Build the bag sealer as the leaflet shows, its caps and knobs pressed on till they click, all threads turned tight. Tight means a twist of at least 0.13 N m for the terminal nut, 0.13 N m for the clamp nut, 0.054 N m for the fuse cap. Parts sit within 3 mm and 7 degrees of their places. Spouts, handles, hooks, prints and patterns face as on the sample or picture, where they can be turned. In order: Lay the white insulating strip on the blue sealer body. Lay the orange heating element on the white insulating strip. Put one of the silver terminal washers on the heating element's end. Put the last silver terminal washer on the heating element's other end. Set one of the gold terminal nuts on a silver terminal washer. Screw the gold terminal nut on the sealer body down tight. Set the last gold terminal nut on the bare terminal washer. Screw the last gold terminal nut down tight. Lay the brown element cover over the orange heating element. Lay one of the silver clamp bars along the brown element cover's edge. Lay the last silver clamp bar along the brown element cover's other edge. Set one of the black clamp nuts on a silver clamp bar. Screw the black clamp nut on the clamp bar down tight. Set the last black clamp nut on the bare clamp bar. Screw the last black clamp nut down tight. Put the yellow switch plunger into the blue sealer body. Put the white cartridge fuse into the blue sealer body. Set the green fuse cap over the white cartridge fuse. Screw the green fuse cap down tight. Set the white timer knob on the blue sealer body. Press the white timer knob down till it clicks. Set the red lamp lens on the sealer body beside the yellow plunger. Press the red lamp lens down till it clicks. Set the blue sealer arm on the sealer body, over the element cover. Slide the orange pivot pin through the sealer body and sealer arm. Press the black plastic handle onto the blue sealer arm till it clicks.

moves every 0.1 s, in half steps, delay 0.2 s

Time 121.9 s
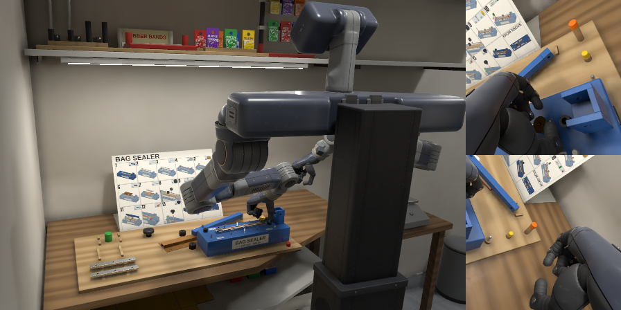C515 R570619605500600500412500547010t517530607i518565608m507544574r490540566l478539560e656572547 L530644571501600501564500423013t524473607i518433608m507456574r490460566l479461560e477600515

L520500459t493496497
L537500481t503498499e525500515
L532498513t506499501
L535498517t507499501
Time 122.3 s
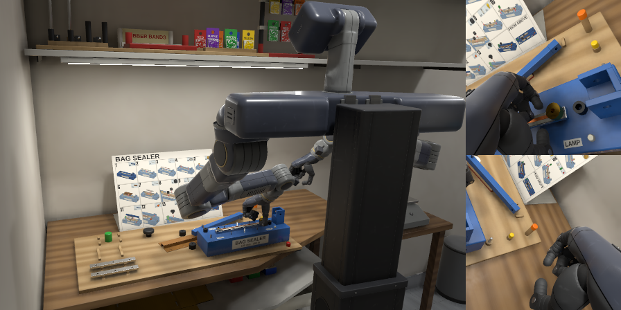C515 R569619604500600500412500547010t517530607i518565608m507544574r490540566l478539560e655572548 L527644565500600500564500423015t510474606i518433608m507456574r490460566l479461560e474602511

L542500508i500502499
L509500520i500505499
L469498535i500505499
L459498514i500501500e472492493
